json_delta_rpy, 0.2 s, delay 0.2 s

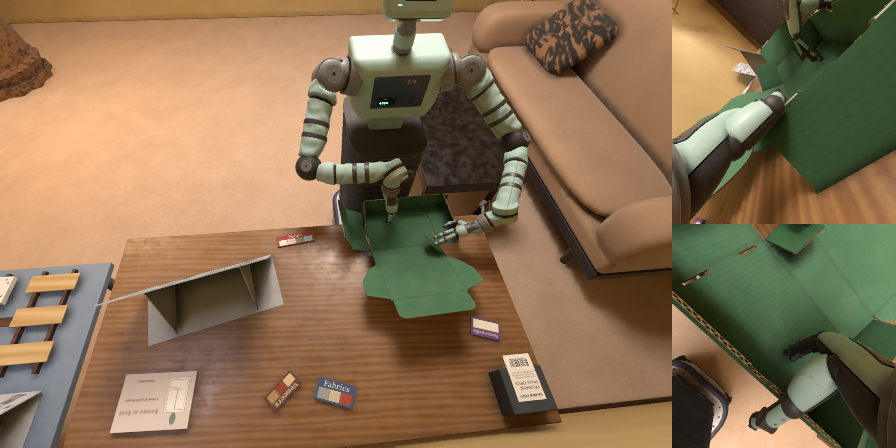R 353 -37 801, -44 -2 -90, 90 1 -44, 81, tips 13 -6 103, 18 88 105, 4 89 105. L 511 173 793, 4 -21 -98, -19 96 -21, 39, tips 51 -75 56, 24 -125 76, 4 -130 85. Base. Camera 1025 -322 1769, -54 7 -84, 10 99 2

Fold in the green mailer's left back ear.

{"right": {"position": {"x": 0.9, "y": 0.2, "z": -0.4}}, "left": {"position": {"x": -10.8, "y": 31.3, "z": 21.9}, "rotation": {"roll": -0.2, "pitch": 0.0, "yaw": 0.5}, "grip": 0.47, "thumb": {"thumb_x": 0.2, "thumb_y": -0.6, "thumb_z": -1.1}, "middle": {"middle_x": -0.4, "middle_y": -2.0, "middle_z": -3.9}}}
